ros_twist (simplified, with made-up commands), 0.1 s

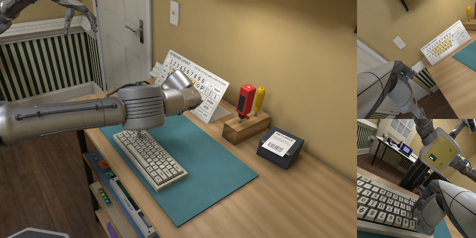R 564 -156 55, -20 5 -98, -94 27 21, 0, tips 22 47 87, 19 51 134, 6 47 81, -11 44 72. L 569 322 293, 0 0 -100, -100 0 0, 104, tips 9 10 133, 25 -112 135, 7 -113 135, -11 -113 131. Base. Camera 194 -836 675, 51 63 -58, 80 -60 5

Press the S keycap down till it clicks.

right_twist: {linear: {x: -0.007, y: 0.016, z: -0.035}, angular: {x: 0.00, y: 0.00, z: 0.00}}
right_gripper: {position: 0.000}
right_thumb: {thumb_x: 0.000, thumb_y: 0.000, thumb_z: 0.000}
right_index: {index_x: 0.000, index_y: 0.000, index_z: 0.000}
right_middle: {middle_x: 0.000, middle_y: 0.000, middle_z: 0.000}
right_ring: {ring_x: 0.000, ring_y: 0.000, ring_z: 0.000}
left_twist: {linear: {x: -0.006, y: 0.005, z: 0.001}, angular: {x: 0.00, y: 0.00, z: 0.00}}
left_gripper: {position: 0.104}
left_thumb: {thumb_x: 0.000, thumb_y: 0.000, thumb_z: 0.000}
left_index: {index_x: 0.000, index_y: 0.000, index_z: 0.000}
left_middle: {middle_x: 0.000, middle_y: 0.000, middle_z: 0.000}
left_ring: {ring_x: 0.000, ring_y: 0.000, ring_z: 0.000}
cmd_vel: {linear: {x: 0.000, y: 0.000}, angular: {z: 0.00}}
